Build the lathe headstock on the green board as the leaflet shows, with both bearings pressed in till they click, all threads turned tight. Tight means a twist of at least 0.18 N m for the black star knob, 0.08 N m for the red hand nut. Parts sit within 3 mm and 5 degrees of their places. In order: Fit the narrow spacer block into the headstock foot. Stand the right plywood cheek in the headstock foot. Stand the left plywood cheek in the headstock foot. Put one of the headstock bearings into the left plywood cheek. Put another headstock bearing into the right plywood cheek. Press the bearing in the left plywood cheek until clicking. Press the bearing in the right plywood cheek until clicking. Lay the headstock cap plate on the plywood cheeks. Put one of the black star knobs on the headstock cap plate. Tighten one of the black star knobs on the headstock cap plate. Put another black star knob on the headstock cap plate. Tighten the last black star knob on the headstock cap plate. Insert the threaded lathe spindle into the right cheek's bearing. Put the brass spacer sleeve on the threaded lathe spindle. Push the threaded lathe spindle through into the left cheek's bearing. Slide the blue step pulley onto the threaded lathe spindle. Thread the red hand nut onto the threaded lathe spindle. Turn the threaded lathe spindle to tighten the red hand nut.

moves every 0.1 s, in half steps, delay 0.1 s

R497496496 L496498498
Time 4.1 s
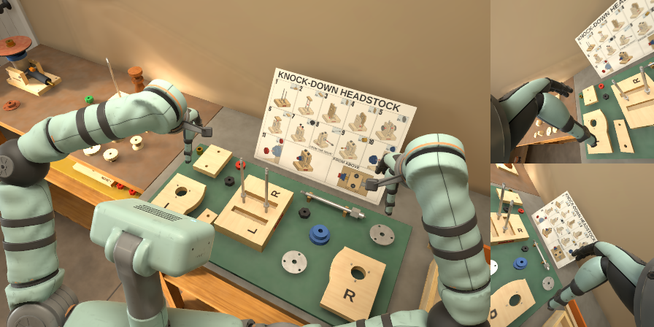C547 R567647363500600500511500599081t513490603i520589604m505590605e585663302 L470646397500600500489500401080t513510603i520411604m505410605e397626364

hold
Li501500500
L497496496m501500500
Li502500500m502500500
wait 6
Ri501500500
Rm501500500
Ri502500500m502500500
hold
hold
hold
hold
hold
R496490496 L497490496
R497478492e499480493 L496476494e501476485
R496462489503500499500e498462481 L496462491503500499500e499454475
R495448488e496446476 L496450489e499446475
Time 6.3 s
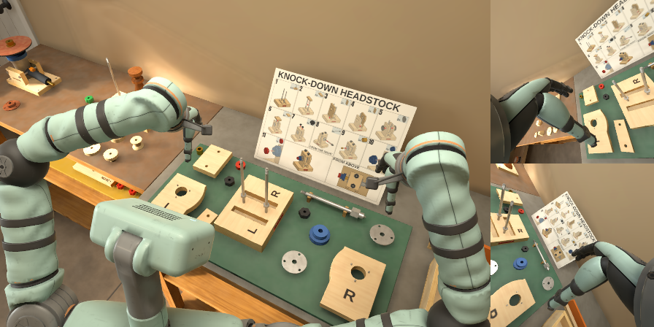C547 R567646363500600500511500599081t513490603i520589604m505590605e585661302 L470644397500600500489500401080t513510603i520411604m505410605e397624363

R496444491e493438479 L496444491e506448479
R497448496e493440479 L496448498e506452483
R497456501e496446478 L498458504e504456488
R499458502e496446478 L498460504e505458489
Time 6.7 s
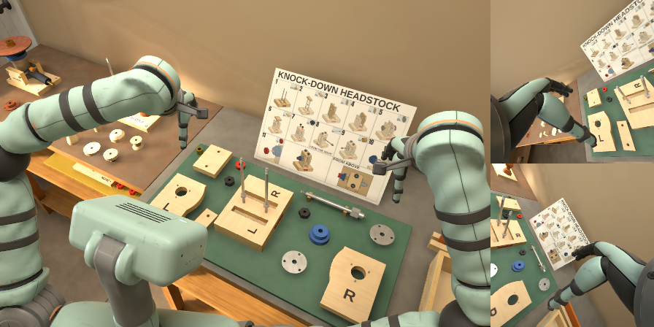C547 R567634361500600501511499599081t513490603i520589604m505590605e583648297 L470632395500600501489501401080t513510603i520411604m505410605e397611356

R498458499e496446478 L497460501e504458488
R496458498e494446477 L498460499e504460491
R496460498e493444479 L496460498e504462491
R498462499e494448481 L497464501e504464493
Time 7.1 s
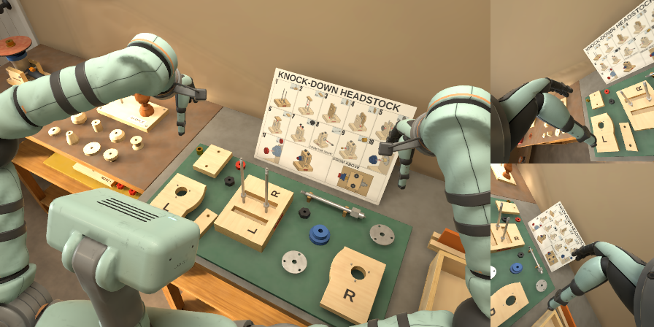C547 R567625362500600501511499599081t513490603i520589604m505590605e582635292 L470623396500600501489501401080t513510603i520411604m505410605e398601354

R497462501500500500500e492446480 L497464501e504464496
R498468504e493446479 L498470504e504466497
R498480504500500500500e497460483 L498482504498500499500e502474501
Re500482491 L497494501
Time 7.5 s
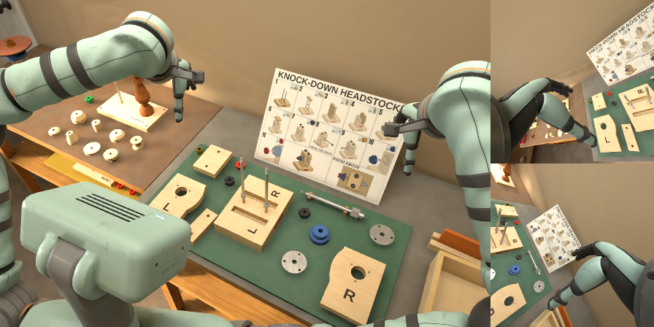C547 R567618362500600500511500599081t513490603i520589604m505590605e580623287 L470616397500600501489501401080t513510603i520411604m505410605e398593352

L497500501
R498498499
hold
hold
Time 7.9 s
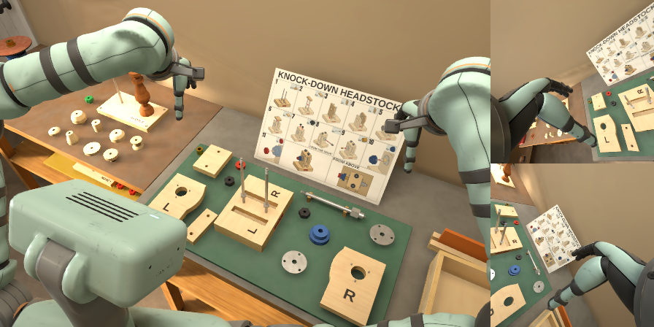C547 R568618363500600500511500599081t513490603i520589604m505590605e580621286 L470616397500600500489500401080t513510603i520411604m505410605e398592352

B500500498
R496494496 B501501489
B502502474
B503503459
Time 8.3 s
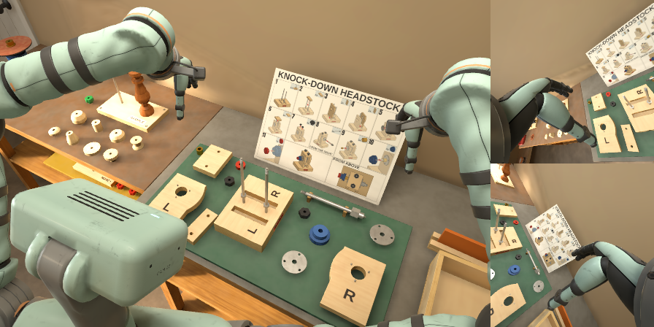C547 R568617361500600500513500599081t513490603i520589604m505590605e580621284 L472616397500600500488500401080t513510603i520411604m505410605e399591353

B504504446
B505504438
B505504433
B505504433
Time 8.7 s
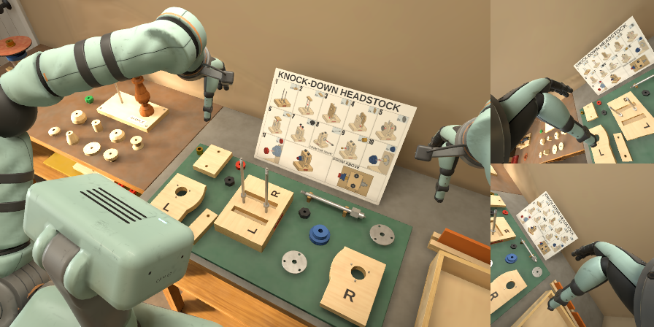C547 R577617347500600500526500597081t513490603i520589604m505590605e578621266 L486616395500600500475500403080t513510603i520411604m505410605e409591363

B504504438
B504504447
B503503459
L496496500500500500500 B502502473
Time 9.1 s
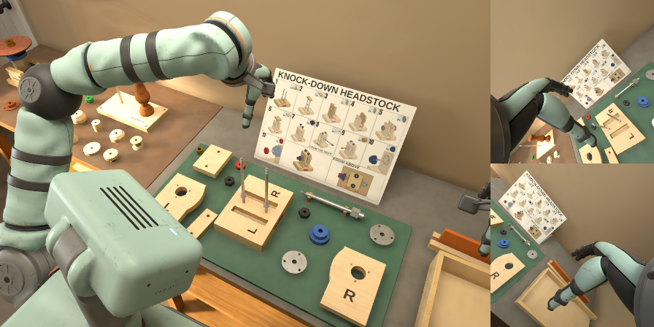C547 R586617324500600500544500590081t513490603i520589604m505590605e571621245 L506616389500600500456500410080t513510603i520411604m505410605e424591372

hold
hold
hold
hold
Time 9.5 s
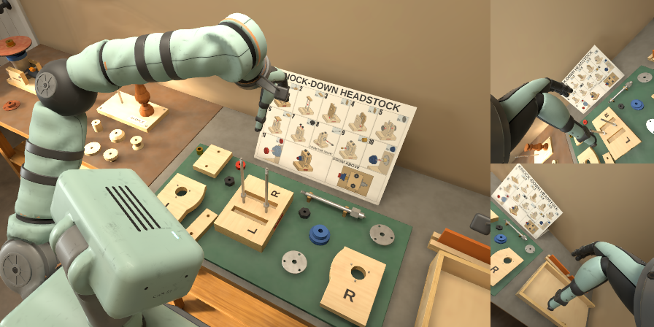C547 R588617316500600500550500587081t513490603i520589604m505590605e569621240 L512616386500600500451500413080t513510603i520411604m505410605e428591373

R486496511504486491500t500502501i500495501m500497500
R475496523511472483500t500508501i500489501m500492500
R465498534515458474500t500512501i500486501m500488500
R456500543521446468500t500512501i500488500m500488500
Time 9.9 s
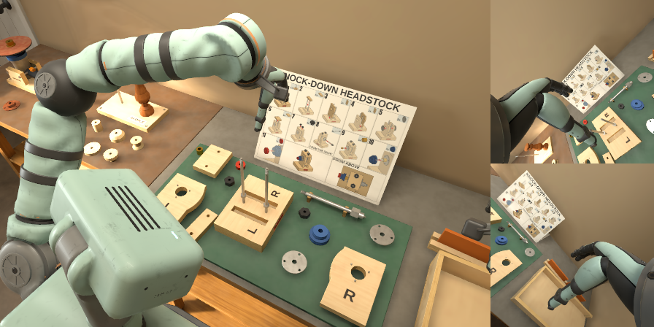C547 R586617319506600504540493591081t513491604i520583605m505587605e570622240 L512616386500600500451500413080t513510603i520411604m505410605e428591373

R452504546522442466500i500496500m500489500
R454508546522442466500t500506499i500496500m500495500
R454514546522442466500t500503498m500496500
R456518547522440466500t500499500i500497500m500497500
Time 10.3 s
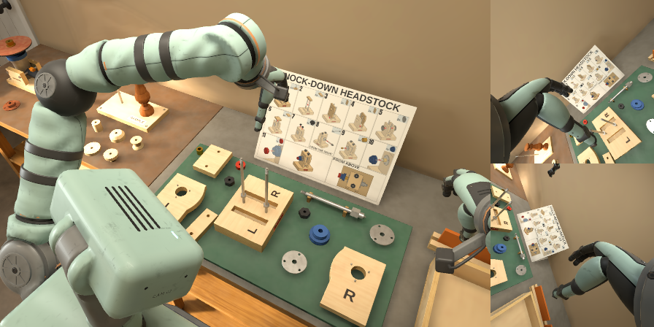C547 R577619330525593526495474596056t513504605i520573606m505573605e574630240 L512616386500600500451500413080t513510603i520411604m505410605e428591373

R456522547522440466500t501519499i499488499m500487498
R456524547522442466500t500503500i500499500m500498500
R458528548522442466500t501521496i500491499m500492498
R458530548522440466500t499493499i501506500m500506501
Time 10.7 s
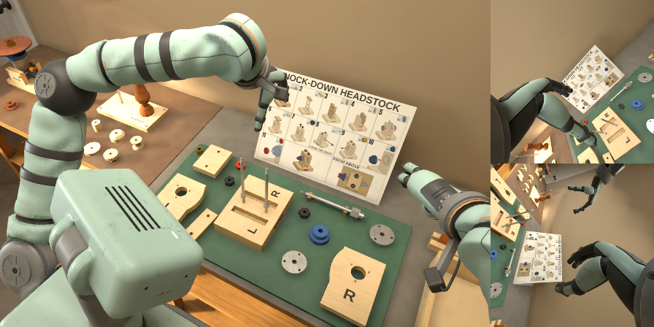C547 R568623341530579553448468579038t513515605i519565605m505565604e577636242 L512616386500600500451500413080t513510603i520411604m505410605e428591373

R459532546522440466500
R461536547522440466500
R461538550522442466500
R461538550522442466500
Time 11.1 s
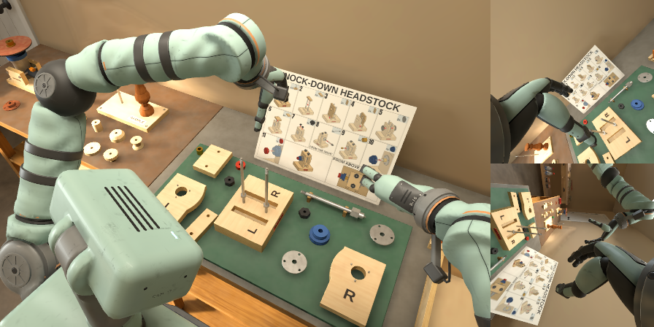C547 R560629351522564574415475547046t512511604i520569605m505570605e582645250 L512616386500600500451500413080t513510603i520411604m505410605e428591373

R461538550522442466500
R459538551522442466500
R460540549521442463500
R461540550521442463500
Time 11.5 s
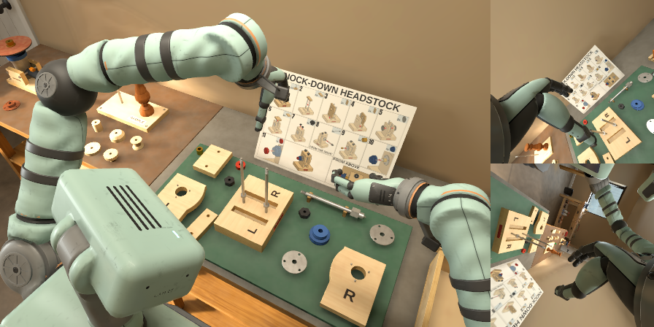C547 R551639365496545589400498496050t512508604i520571605m505571605e586661272 L512616386500600500451500413080t513510603i520411604m505410605e428591373

R463540551522442466500
R463540551522444466500
R460538549515452470500
R452540543508466475500
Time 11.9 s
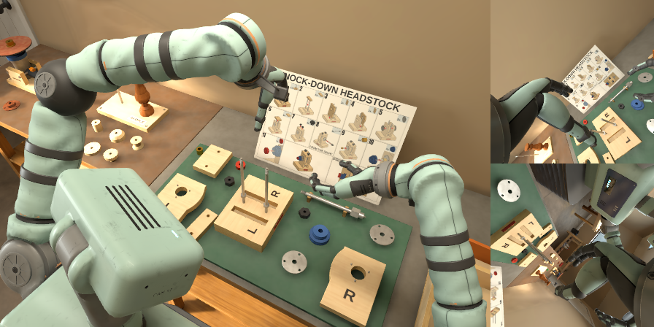C547 R542649376466535587415528455050t512508604i520571605m505571605e581668293 L512616386500600500451500413080t513510603i520411604m505410605e428591373

R440546530490494488500
R428550518472522502500
R423552511464538509500
R421554510462542512500
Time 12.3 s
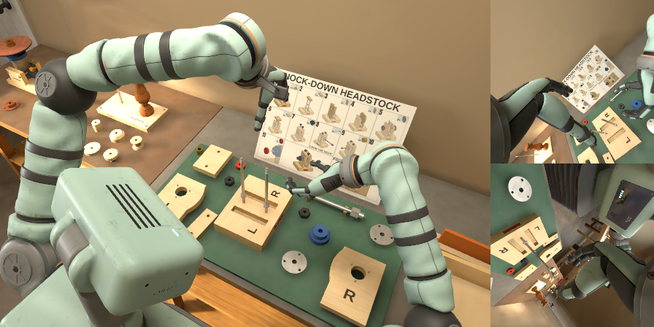C547 R531658383460542582423534445050t512508604i520571605m505571605e577670304 L512616386500600500451500413080t513510603i520411604m505410605e428591373

R420554511462544512500
R419554513461544512500
R419554513460544513500
R419554515462544514500
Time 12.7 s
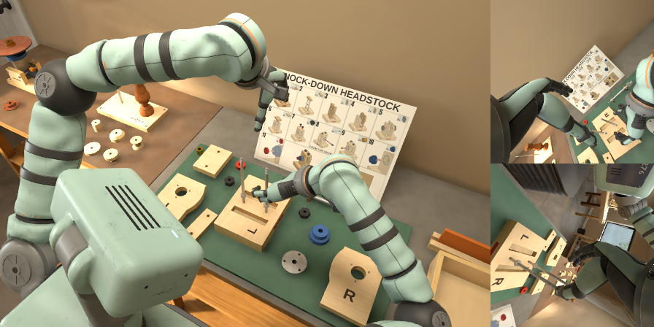C547 R514672386482563576407515465050t512508604i520571605m505571605e574672309 L512616386500600500451500413080t513510603i520411604m505410605e428591373

R421552514462544512500
R421554514461542512500
R421554514462542514500
R421554514462544514500
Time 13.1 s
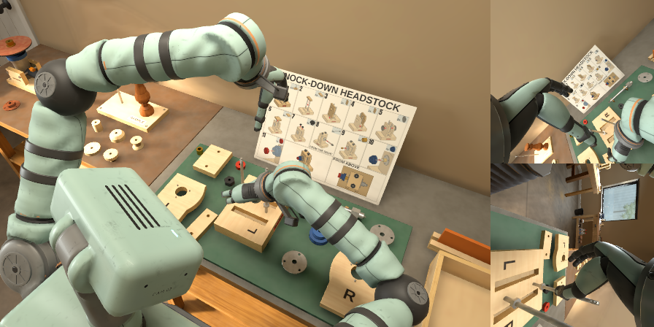C547 R497685389497582557400500495050t512508604i520571605m505571605e567671319 L512616386500600500451500413080t513510603i520411604m505410605e428591373

R425556516461544512500
R424556518462544512500
R424556518462544514500
R428554515462544512500
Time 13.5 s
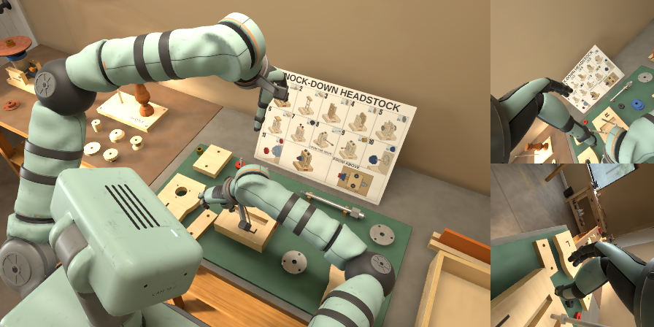C547 R481699392504595530404495528050t512508604i520571605m505571605e555671331 L512616386500600500451500413080t513510603i520411604m505410605e428591373

R438544511470536512500
R455532509478526509500
R478516504488516505500
R494502499
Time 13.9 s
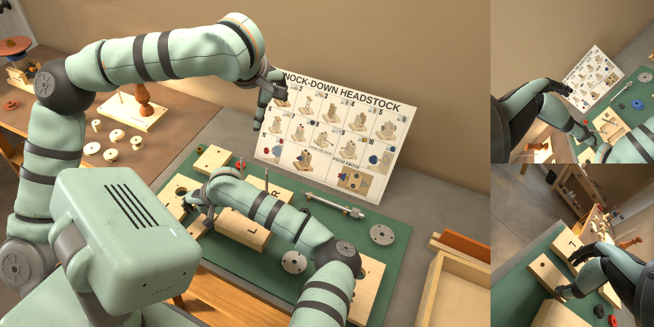C547 R465712394501600502417500556050t512508604i520571605m505571605e543674338 L512616386500600500451500413080t513510603i520411604m505410605e428591373

hold
hold
L499498497
hold
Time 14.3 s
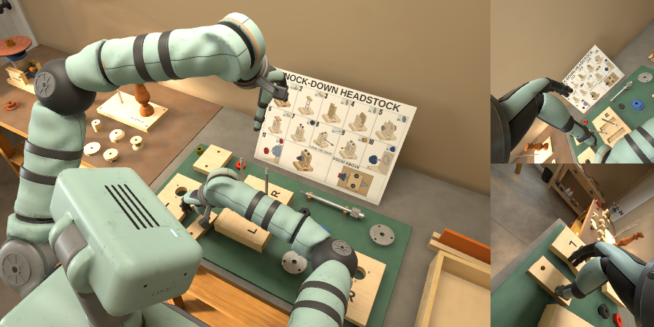C547 R464712394500600500419500558050t512508604i520571605m505571605e542674338 L512616386500600500451500413080t513510603i520411604m505410605e428591373

R499496497
R499494497
hold
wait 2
R501506498
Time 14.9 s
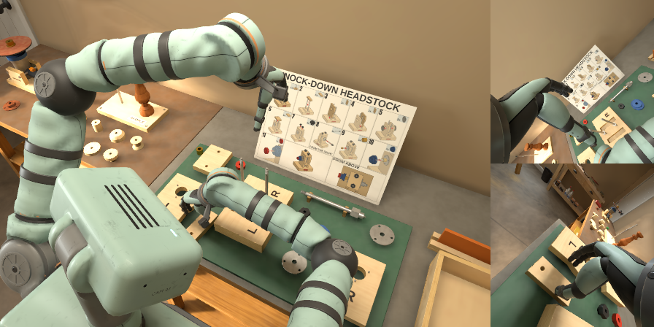C547 R464712394500600500419499558050t512508604i520571605m505571605e542674338 L512616386500600500451500413080t513510603i520411604m505410605e428591373

R502518496
R502528496498500499500
R502536496
R501534498500502500500
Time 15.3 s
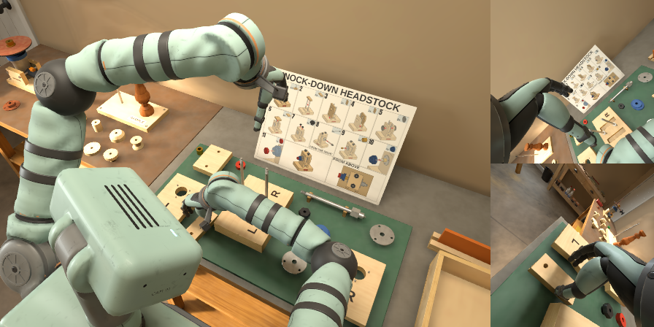C547 R465715394500600500419500558050t512508604i520571605m505571605e542676337 L512616386500600500451500413080t513510603i520411604m505410605e428591373

R501526498
R501518498
R499510497
R499502497
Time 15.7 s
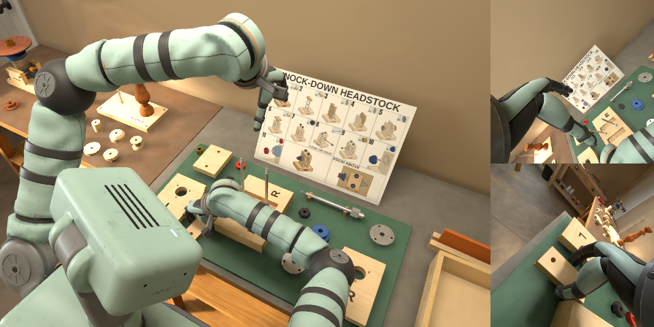C547 R465723394500600500419500559050t512508604i520571605m505571605e542680336 L512616386500600500451500413080t513510603i520411604m505410605e428591373

hold
hold
Rt500507500i500495500m500495500
hold
Ri500495500m500495500
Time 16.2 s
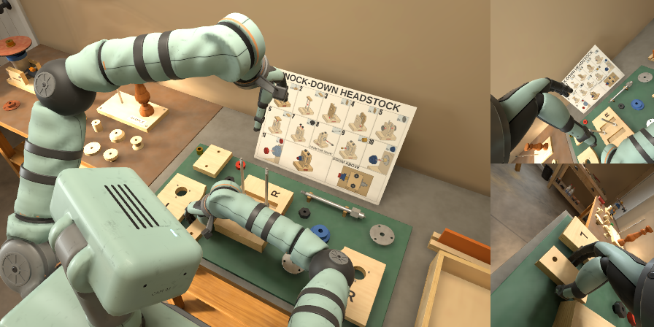C547 R465723394500600500419500559046t512510604i520569605m505569605e542681336 L512616386500600500451500413080t513510603i520411604m505410605e428591373

Rt500504500i500495500m500495500
Rt501500500i500499500m500499500
Rt501508500i499497500m500497499
Rt501516497i499494499m500494498
Rt501521495i499491498m500491497
